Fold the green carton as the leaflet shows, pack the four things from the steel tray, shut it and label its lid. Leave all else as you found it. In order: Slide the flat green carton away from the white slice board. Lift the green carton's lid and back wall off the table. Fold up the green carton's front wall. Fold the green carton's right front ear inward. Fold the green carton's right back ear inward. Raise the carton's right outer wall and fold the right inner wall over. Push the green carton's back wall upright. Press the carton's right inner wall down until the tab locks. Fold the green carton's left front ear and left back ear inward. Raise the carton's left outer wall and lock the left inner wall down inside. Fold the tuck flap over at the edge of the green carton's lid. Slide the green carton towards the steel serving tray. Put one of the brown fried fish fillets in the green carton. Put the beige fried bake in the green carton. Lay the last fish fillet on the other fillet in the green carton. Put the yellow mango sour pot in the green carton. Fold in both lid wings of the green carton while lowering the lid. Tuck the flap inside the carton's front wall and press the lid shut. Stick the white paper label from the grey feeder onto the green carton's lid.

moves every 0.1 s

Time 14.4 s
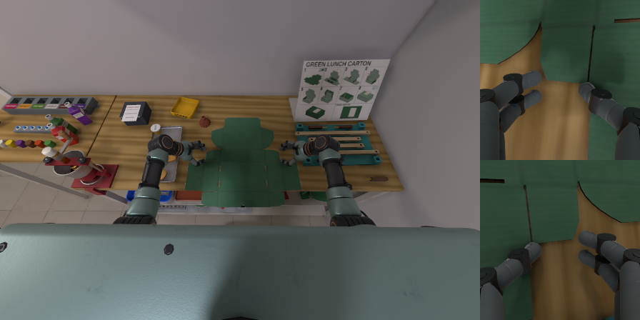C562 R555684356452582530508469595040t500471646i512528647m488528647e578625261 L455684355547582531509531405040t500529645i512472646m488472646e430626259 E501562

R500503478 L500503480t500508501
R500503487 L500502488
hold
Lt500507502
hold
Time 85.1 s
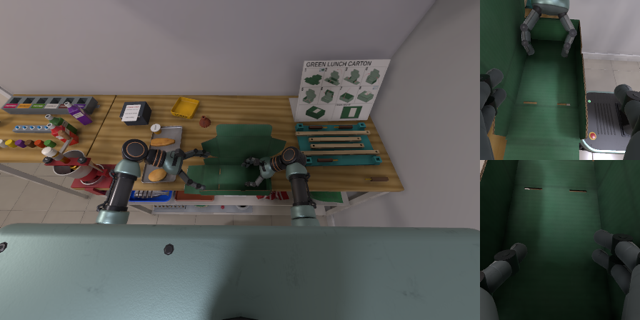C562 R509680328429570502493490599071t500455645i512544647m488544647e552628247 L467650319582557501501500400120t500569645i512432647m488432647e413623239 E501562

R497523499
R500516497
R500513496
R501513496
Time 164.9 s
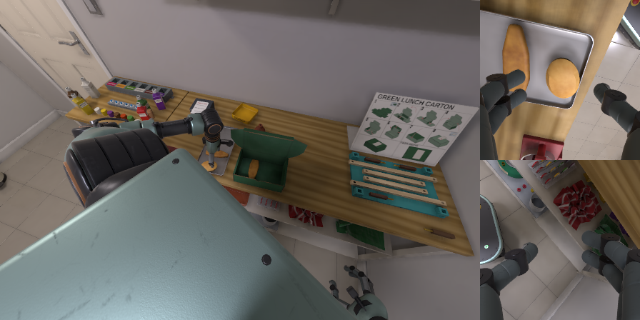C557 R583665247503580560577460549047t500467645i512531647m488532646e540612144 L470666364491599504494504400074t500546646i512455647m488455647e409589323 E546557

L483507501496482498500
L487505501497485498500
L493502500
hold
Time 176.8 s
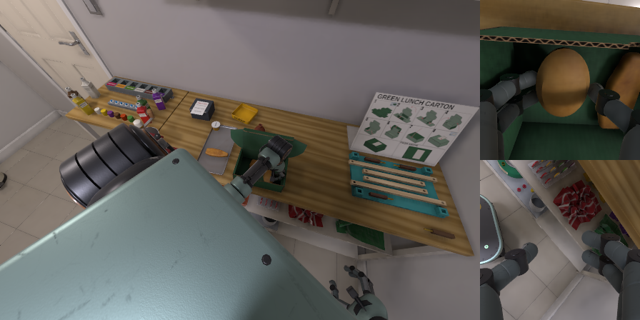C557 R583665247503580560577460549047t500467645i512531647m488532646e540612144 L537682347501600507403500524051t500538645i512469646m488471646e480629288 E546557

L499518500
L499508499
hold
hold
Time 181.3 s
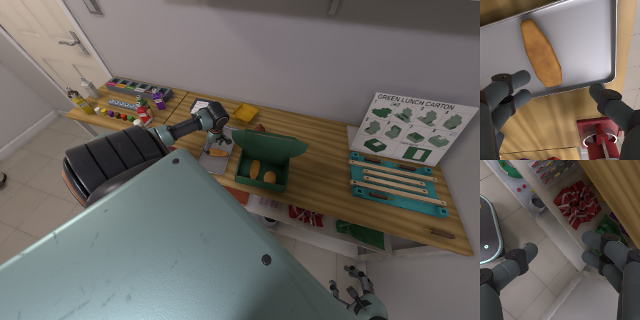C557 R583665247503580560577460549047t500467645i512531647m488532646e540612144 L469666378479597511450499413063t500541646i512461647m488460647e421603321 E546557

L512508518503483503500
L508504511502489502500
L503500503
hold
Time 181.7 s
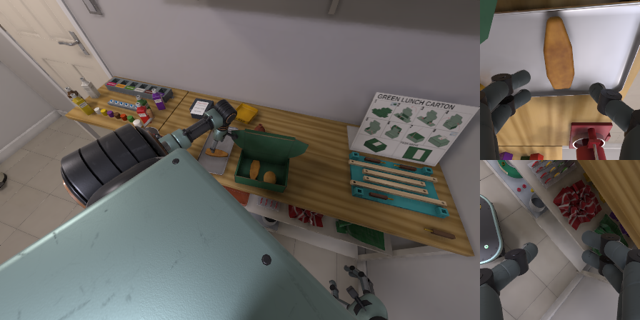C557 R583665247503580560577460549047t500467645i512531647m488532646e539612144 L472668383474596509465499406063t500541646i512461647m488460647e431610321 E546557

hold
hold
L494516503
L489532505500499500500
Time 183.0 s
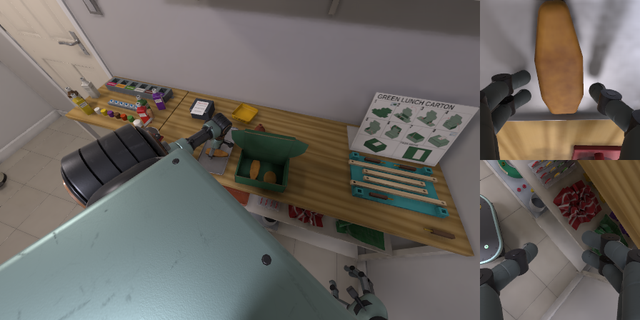C557 R583665247503580560577460549047t500467645i512531647m488532646e540612144 L466686386474596509466500406063t500540646i512461647m488461647e435614318 E546557

Lt500495500i500505500m500505500
Lt500495500i500505500m500505500
Lt500495500i500505500m500505500
Lt500495500i500505500m500505500
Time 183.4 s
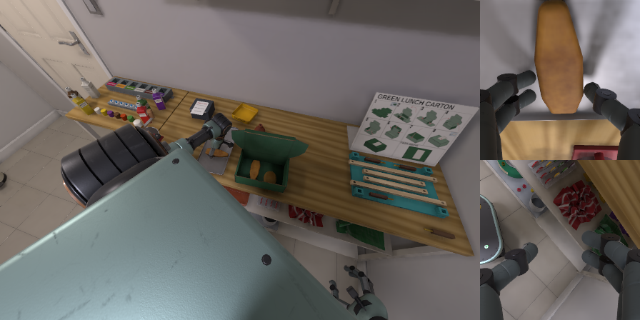C557 R583665247503580560577460549047t500467645i512531647m488532646e540612144 L466686386474596509466500406051t500534646i512467647m488467647e435614318 E546557

Lt500495500i500505500m500505500
Lt500499500i500501500m500505500
Li500499500m500505500
Lt500496499i500503500m500502500
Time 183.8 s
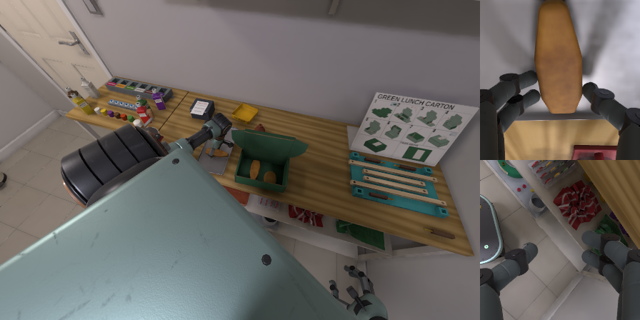C557 R583665247503580560577460549047t500467645i512531647m488532646e540612144 L466686386474596509466500406047t500533646i512468647m488471647e435614318 E546557

Lt500492498i500505499m500503499
Lt500491498i500506499m500503499
Lm500505499
hold
L500500500i500506499
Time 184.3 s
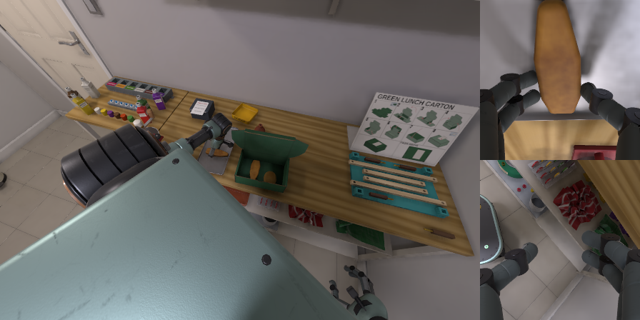C557 R583665247503580560577460549047t500467645i512531647m488532646e540612144 L466686386474596509466500406044t500530645i512469647m488471647e435614318 E546557

Lm500505499
hold
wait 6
L499497499
L499493499
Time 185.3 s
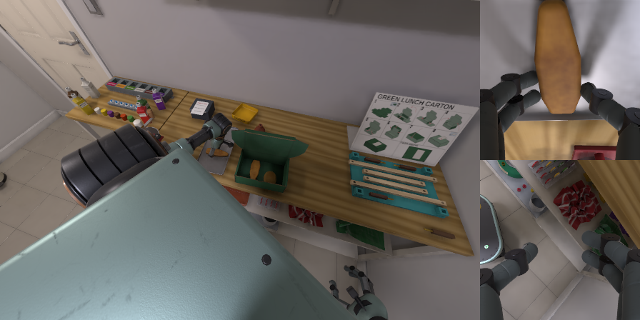C557 R583665247503580560577460549047t500467645i512531647m488532646e540612144 L466686386474596509467500406043t500531645i512470646m488471647e435614318 E546557

L500488499
L500484499
L500481499
L500482499
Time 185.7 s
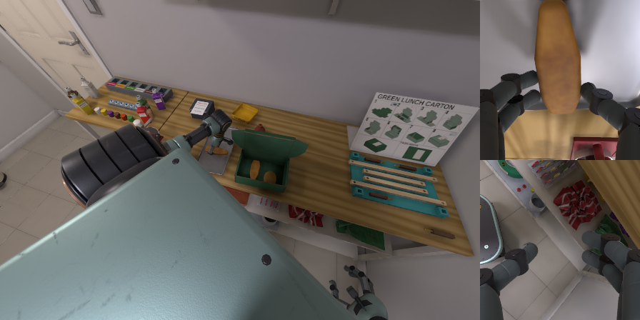C557 R583665247503580560577460549047t500467645i512531647m488532646e540612144 L466680386474596509466500406043t500531645i512470647m488471647e432612319 E546557

L500488499
hold
hold
hold
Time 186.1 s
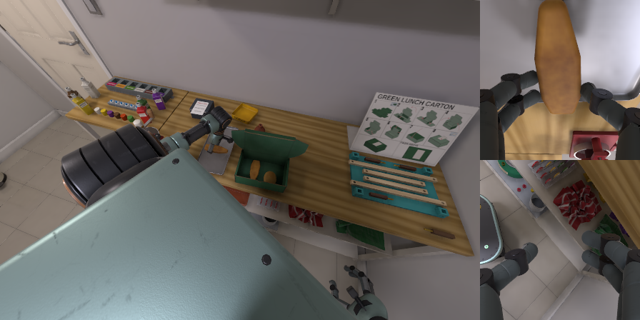C557 R583665247503580560577460549047t500467645i512531647m488532646e540612144 L466677386474596509467500406043t500531645i512470647m488471647e431611320 E546557

L501493493500506498500
L502489485500513496500
L502490480499516495500
L503493480499517495500
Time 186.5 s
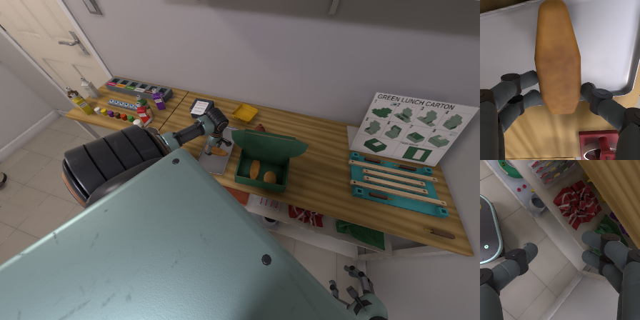C557 R583665247503580560577460549047t500467645i512531647m488532646e540612144 L467674380481597513450502413043t500531645i512470647m488471647e423607319 E546557

L505493481500517495500
L507493482500518495500
L508492482500518496500
L509490483501518497500
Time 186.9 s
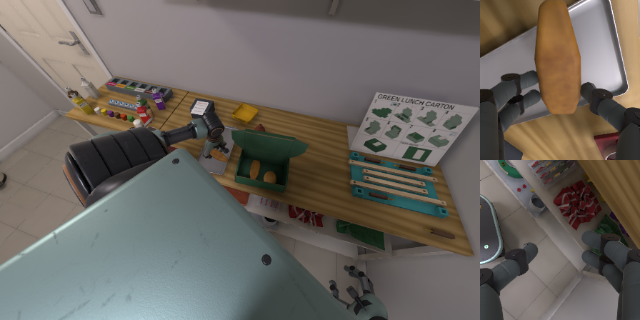C557 R583665247503580560577460549047t500467645i512531647m488532646e540612144 L471672373491598517430506429043t500531645i512470647m488471647e413599318 E546557

L511489484501518497500
L513488484501518497500
L514488485501517498500
L516487486501518498500
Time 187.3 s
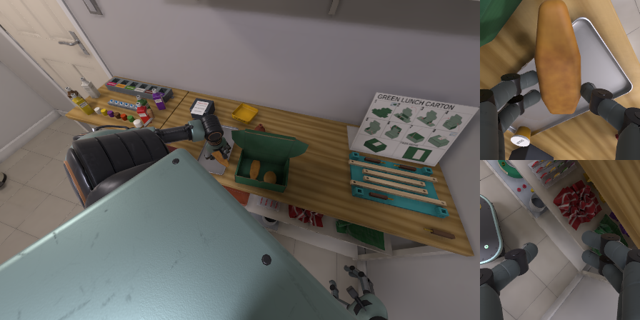C557 R583665247503580560577460549047t500467645i512531647m488532646e540612144 L476667367499598520414510450043t500531645i512470647m488471647e409592319 E546557

L518487488502518499500
L519487488502518499500
L522488489502518500500
L523489490502518500500
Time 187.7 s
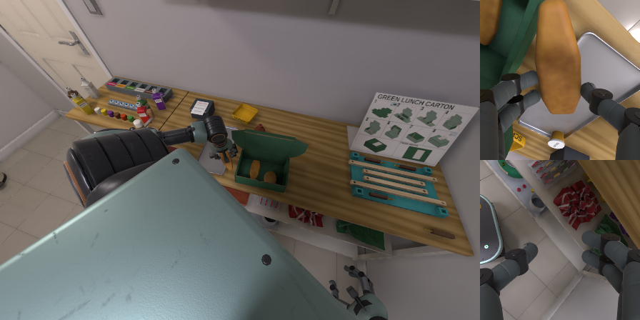C557 R583665247503580560577460549047t500467645i512531647m488532646e540612144 L485662363506597522404511475043t500531645i512470647m488471647e409594318 E546557

L526490491503518501500
L528492492503517502500
L531495493503517502500
L533496494503518502500
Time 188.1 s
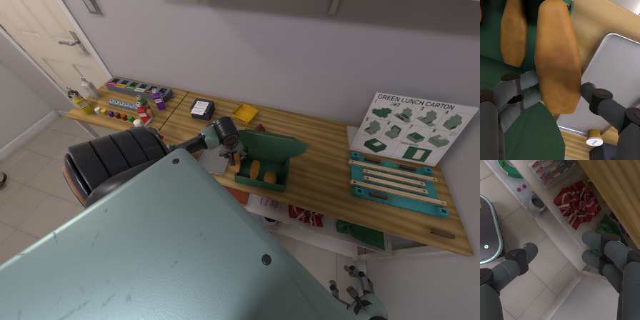C557 R583665247503580560577460549047t500467645i512531647m488532646e540612144 L497660360510597524400510501043t500531645i512470647m488471647e420610310 E546557

L535499495503518503500
L537503496503518504500
L541508497503518505500
L540512498502516505500
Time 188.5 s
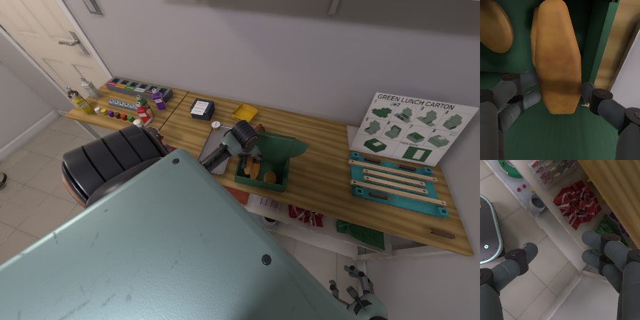C557 R583665247503580560577460549047t500467645i512531647m488532646e540612144 L513662359510596525404503526043t500531645i512470647m488471647e444626298 E546557

L530522500502512504500
L518531503501507502500
L507534505501503501500
L501531505
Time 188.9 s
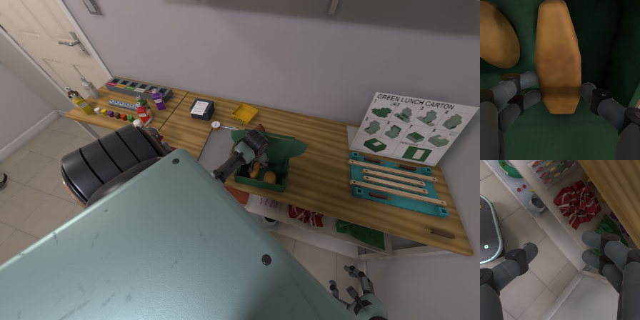C557 R583665247503580560577460549047t500467645i512531647m488532646e539612144 L521675361509596526406499535043t500531645i512470647m488471647e458630292 E546557

L499525502
L499517500500500499500
L500508499
hold
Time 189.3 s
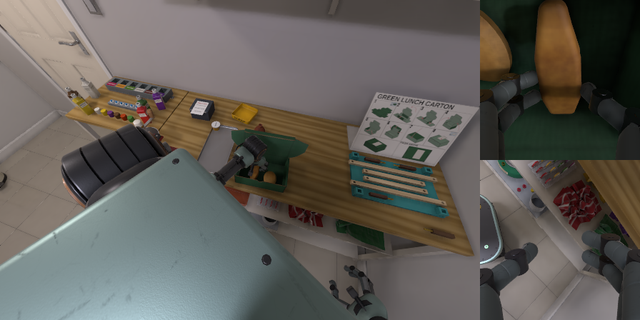C557 R583665247503580560577460549047t500467645i512531647m488532646e540612144 L521682361510596526406500535043t500531645i512470647m488471647e458630291 E546557

hold
L499498500
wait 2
Lt500495499i500504499m500504499
Lt500498500i500501500m500501500
Lt500501500i500499500m500499500
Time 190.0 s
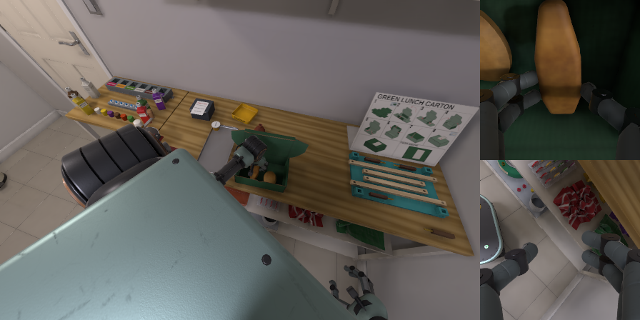C557 R583665247503580560577460549047t500467645i512531647m488532646e540612144 L521681361510596526406500535043t500531646i512470647m488471647e458630291 E546557

Lt500502500i500498500m500498500
Lt500503500i500497500m500497500
Lt500504500i500496500m500496500
hold
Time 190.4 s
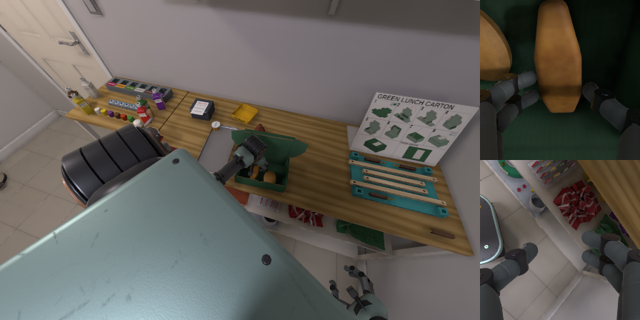C557 R583665247503580560577460549047t500467645i512531647m488532646e540612144 L521681361510596526406500535050t500534646i512467647m488468647e458630291 E546557

Li500498500m500497500
hold
hold
L499496499
L499484498
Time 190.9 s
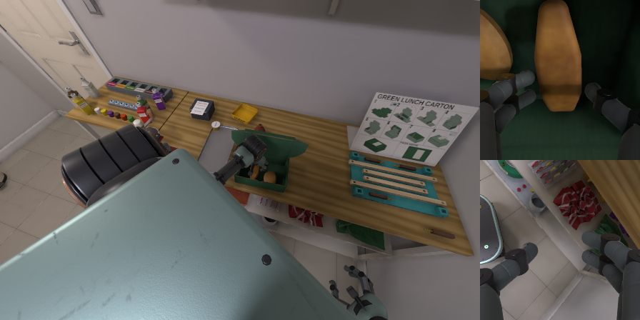C557 R583665247503580560577460549047t500467645i512531647m488532646e540612144 L520680361510596526406500535054t500536646i512465647m488465647e458630291 E546557

L497471497
L492461498
L483459499501498500500
L469467501501497500500
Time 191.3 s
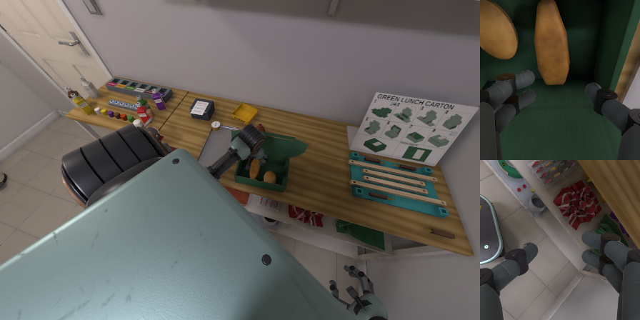C557 R583665247503580560577460549047t500467645i512531647m488532646e539612144 L516665361510596527406500534054t500536646i512465647m488465647e453629294 E546557

L456479503502496500500
L450488506502495500500
L451493507502495500500t500502500i500498500m500497500
L455497510501495500500t500506500i500494500m500494500
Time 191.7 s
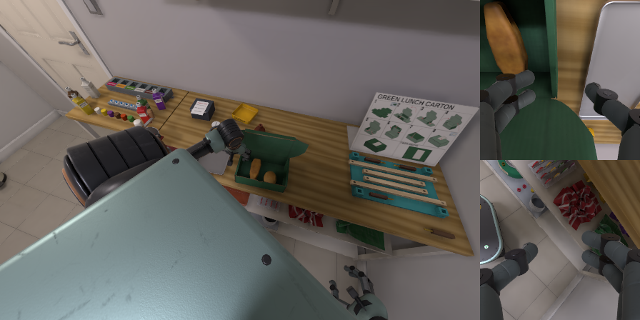C557 R583664247503580560577460549047t500467645i512531647m488532646e540612144 L496660363508595530404499527056t500537646i512464647m488464647e426616305 E546557

L459501514501495499500
L460504518502494499500
L459507524502494500500
L461509530502494500500
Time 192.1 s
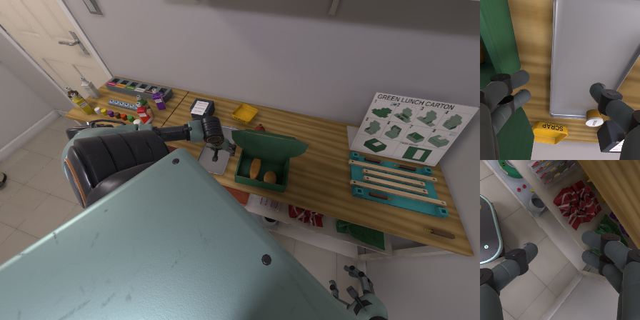C557 R583665247503580560577460549047t500467645i512531647m488532646e540612144 L479663372506594533402499519065t500542646i512460647m488460647e407588321 E546557

L464511536502494500500
L471511539501493499500
L476511543501493499500
L481509547502494500500
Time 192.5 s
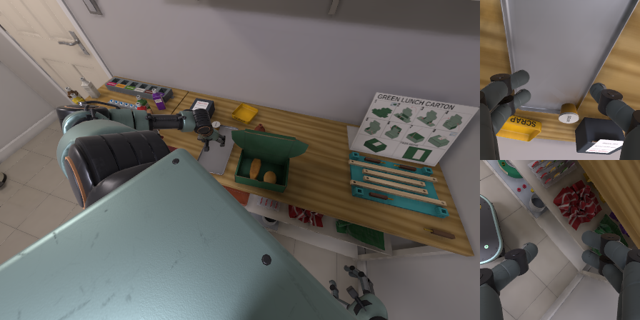C557 R583665247503580560577460549047t500467645i512531647m488532646e540612144 L467668389503594535400500509065t500542646i512459647m488460647e406578327 E546557

L487507549502494500500
L493504550502494500500
L498501551502494500500
L502498551501495501500
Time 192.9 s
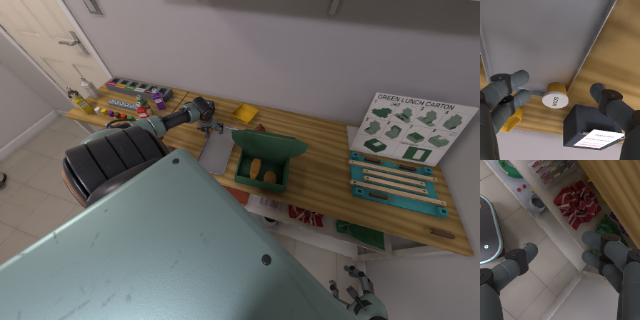C557 R583664247503580560577460549047t500467645i512531647m488532646e540612144 L463670411501593537400501500065t500542646i512459647m488460647e416594326 E546557

L506495550501495501500
L508494540501496501500
L506496520
L502497504
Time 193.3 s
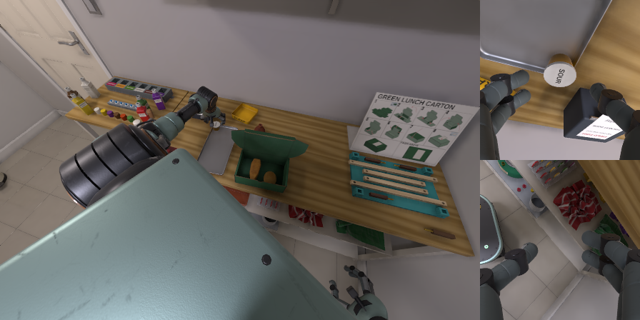C557 R583665247503580560577460549047t500467645i512531647m488532646e539612144 L465669424498593537400500496065t500542646i512459647m488460647e432602331 E546557

L499498498501500500500
hold
hold
hold
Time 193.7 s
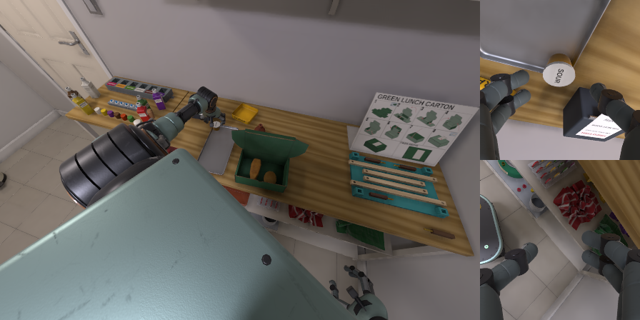C557 R583665247503580560577460549047t500467645i512531647m488532646e540612144 L465668424498593537400500496065t500542646i512459647m488460647e432602332 E546557

hold
L502498499
hold
hold
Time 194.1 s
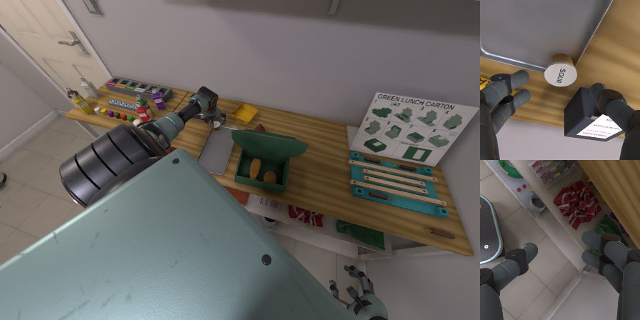C557 R583665247503580560577460549047t500467645i512531647m488532646e540612144 L466668424498593537400500496065t500542646i512459647m488460647e432602332 E546557

hold
L500513508
L499526516
L500529515
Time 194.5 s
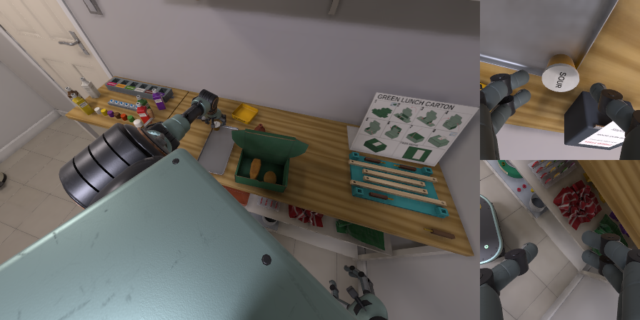C557 R583665247503580560577460549047t500467645i512531647m488532646e540612144 L465675429499593537400500496065t500542646i512459647m488460647e439604333 E546557

L500523511
L500518508
L500516506
L500510503
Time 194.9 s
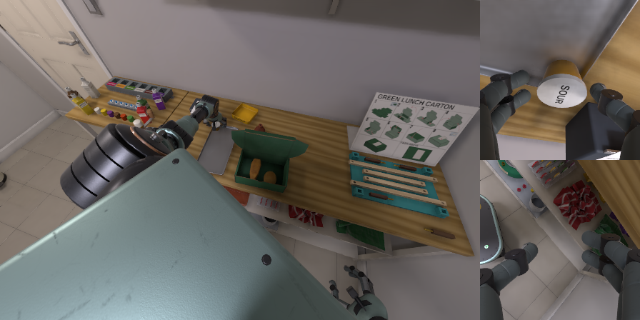C557 R583665247503580560577460549047t500467645i512531647m488532646e540612144 L465684432498593537400500496065t500542646i512459647m488460647e449604337 E546557

hold
L500499499
Lt500496500i500504500m500504500
Lt500495500i500505500m500505500
Lt500495500i500505500m500505500
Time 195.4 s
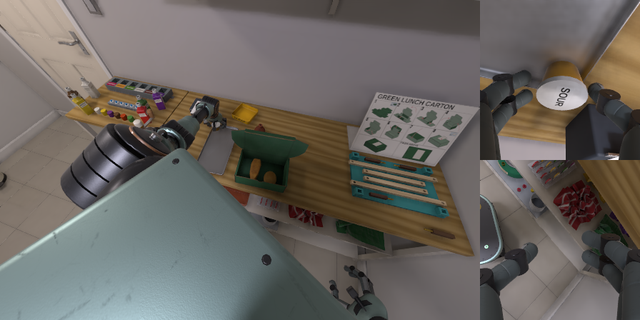C557 R583665247503580560577460549047t500467645i512531647m488532646e540612144 L465684432498593537400500496059t500538646i512463647m488463647e450604337 E546557

L500499499t500495500i500505500m500505500
Lt500495500i500505500m500505500
Lt500495500i500505500m500505500
Lt500495500i500505500m500505500
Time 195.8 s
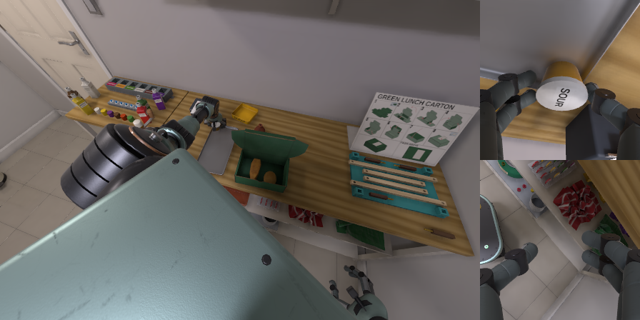C557 R583665247503580560577460549047t500467645i512531647m488532646e540612144 L465684432498593537400500496048t500533646i512468647m488468647e450604337 E546557

Lt500495500i500505500m500505500
Lt500495500i500505500m500505500
Lt500494500i500505500m500505500
Lt500499500i500501500m500502500
Lt500496499i500503499m500502499
Lt500493498i500505499m500505499
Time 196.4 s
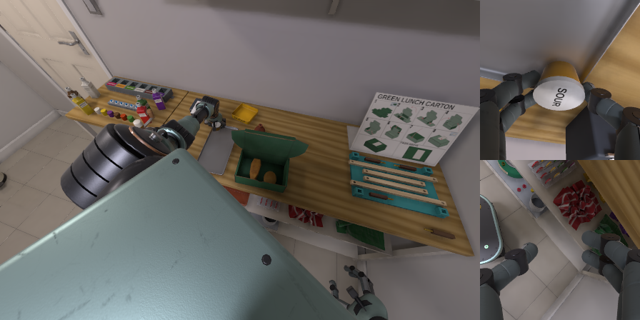C557 R583665247503580560577460549047t500467645i512531647m488532646e540612144 L465684432498593537400500496041t500530646i512471647m488472647e450604337 E546557

Lt500492498
Lt500492498i500506499m500506499
hold
L500499499
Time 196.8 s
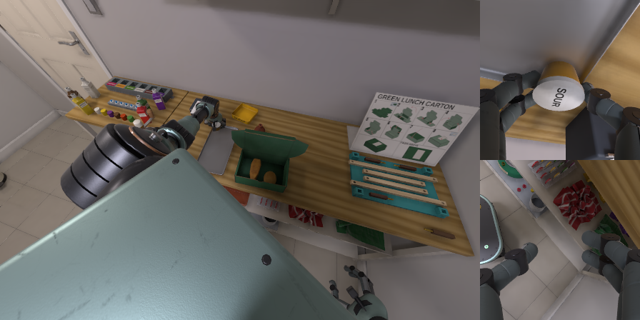C557 R583665247503580560577460549047t500467645i512531647m488532646e540612144 L465684432498593537400500496039t500528646i512472647m488473647e450604337 E546557

hold
hold
hold
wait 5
L500496499
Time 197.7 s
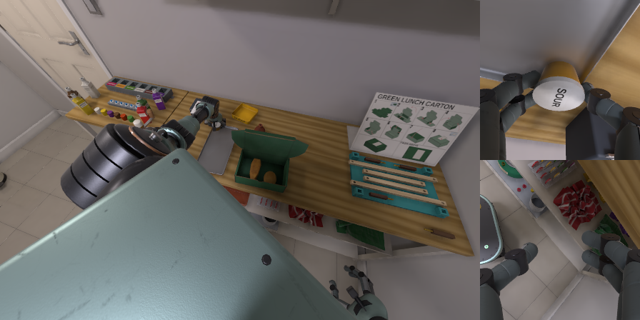C557 R583665247503580560577460549047t500467645i512531647m488532646e540612144 L465684432498593537400500496039t500528646i512472647m488473647e450604337 E546557

L500493499
L499487499
L499483499
L499480499
